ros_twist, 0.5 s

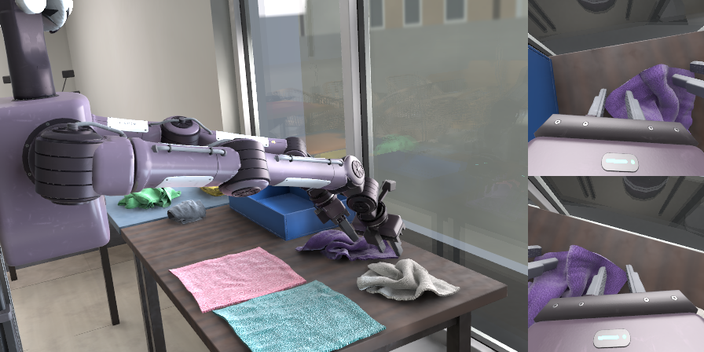R 791 -73 18, 52 22 -83, 39 -92 0, 36. L 776 69 18, 49 -14 -86, -27 -96 0, 34. Base. Camera -3 -1050 544, 42 87 -25, 89 -45 -8

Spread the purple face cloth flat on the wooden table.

right_twist: {linear: {x: 0.009, y: -0.023, z: -0.002}, angular: {x: 0.00, y: 0.00, z: 0.00}}
right_gripper: {position: 0.026}
left_twist: {linear: {x: 0.006, y: 0.023, z: -0.002}, angular: {x: 0.00, y: 0.01, z: 0.01}}
left_gripper: {position: 0.014}
cmd_vel: {linear: {x: 0.000, y: 0.000}, angular: {z: 0.000}}
